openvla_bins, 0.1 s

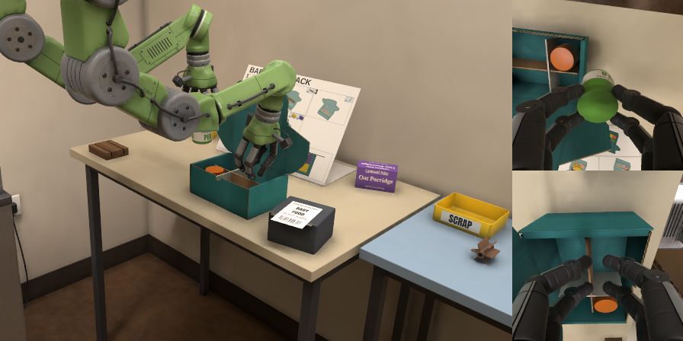R -10 -3 1404, -23 82 52, -69 24 -69, 11, tips 18 -14 146, 18 14 146, -18 14 147, -18 -13 146. L -146 -142 1498, 1 89 45, -78 -27 56, 30, tips 19 23 146, 18 -23 146, -18 -23 146, -18 23 146. Base. Camera 1427, 5 -93 -37

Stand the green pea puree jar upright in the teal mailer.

128 128 128 128 128 128 22 128 128 128 128 128 128 128 128 128 128 128 128 138 134 117 129 131 130 32 128 128 128 128 128 128 128 128 128 128 128 128 128 128 128
